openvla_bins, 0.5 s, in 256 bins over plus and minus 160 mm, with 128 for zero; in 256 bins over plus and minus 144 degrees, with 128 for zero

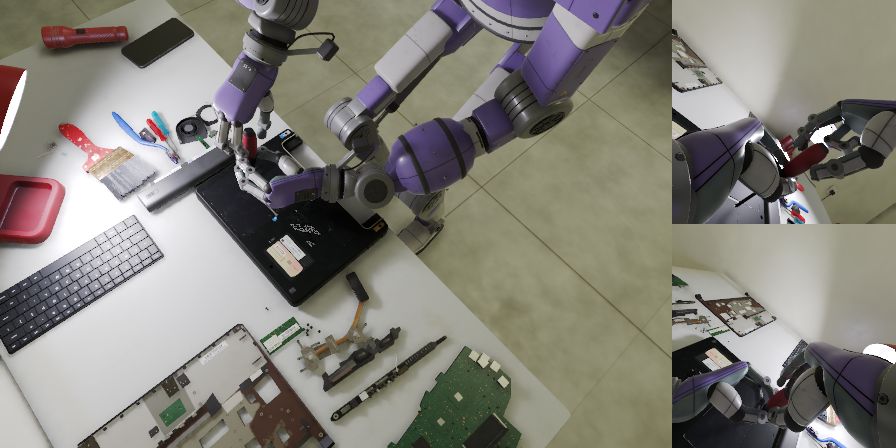R -139 -135 771, -9 49 87, -63 65 -43, 32, tips 18 23 124, 24 68 125, 6 71 125, -10 43 59. L -153 -113 812, -80 -56 24, 60 -67 45, 9, tips 16 -30 124, 21 -54 126, 4 -55 125, -10 -35 99. Base. Camera 788, 8 -45 -89

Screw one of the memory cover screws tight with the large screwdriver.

127 123 125 132 105 87 107 127 128 128 128 129 128 128 128 128 128 126 132 128 128 128 128 128 128 24 128 128 128 128 128 128 128 128 128 128 128 128 128 128 128
